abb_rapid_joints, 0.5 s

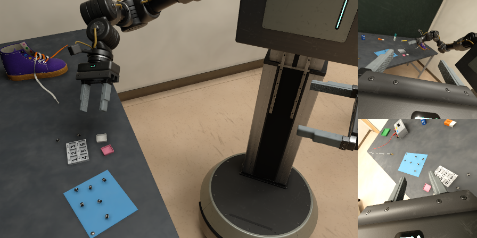R joints -15 54 33 126 -65 -19 -81, 463 -463 154, 77 23 -59, 8 -96 -28, 55. L joints 44 35 -27 118 -56 20 -102, 458 56 320, -5 -100 -7, -98 3 18, 110. Torso joints 755. Camera 996 14 729, -68 -29 -67, -39 92 0
T_ROB_R: MoveAbsJ [-14.6,54.0,32.6,125.5,-65.0,-19.1,-81.1], vmax, fine, tool0;
T_ROB_R: g_MoveTo 55.0;
T_ROB_L: MoveAbsJ [43.6,34.6,-26.8,117.7,-56.2,20.3,-101.5], vmax, fine, tool0;
T_ROB_L: g_MoveTo 110.0;
Set_torso [754.9];

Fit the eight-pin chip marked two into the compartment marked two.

T_ROB_R: MoveAbsJ [17.7,63.9,-8.4,121.3,-78.7,-35.0,-48.3], vmax, fine, tool0;
T_ROB_R: g_MoveTo 39.9;
